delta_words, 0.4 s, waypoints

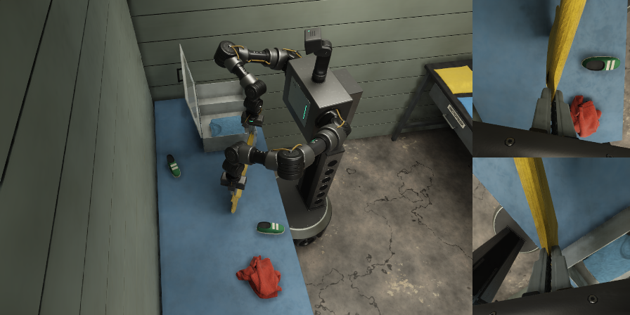R 87 1437 1259, 0 100 0, -97 0 25, 4. L -8 1437 882, 0 100 0, 97 0 -25, 4. Base. Camera 1772, 0 80 60, 100 0 0

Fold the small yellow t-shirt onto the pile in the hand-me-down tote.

R right 30 up 28 near 6 cw 4 close 3 L right 2 up 27 cw 4 close 3 B500500501
